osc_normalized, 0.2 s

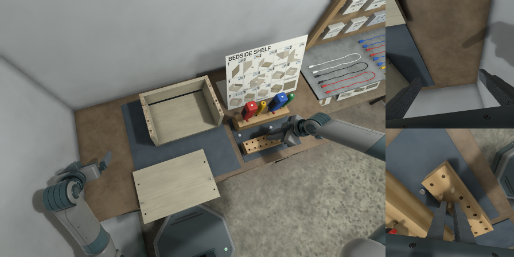R 457 -536 919, 22 22 -95, -71 71 0, 16. L 572 256 1037, 57 0 -82, 0 100 0, 128. Base. Camera 301 -80 1810, 33 -11 -94, -32 -95 0

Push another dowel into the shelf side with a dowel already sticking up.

[0.000, 0.000, 0.000, -0.003, 0.006, 0.000, 0.93, 0.000, 0.000, 0.000, 0.000, 0.000, 0.000, -1.00, 0.000, 0.000, 0.000]
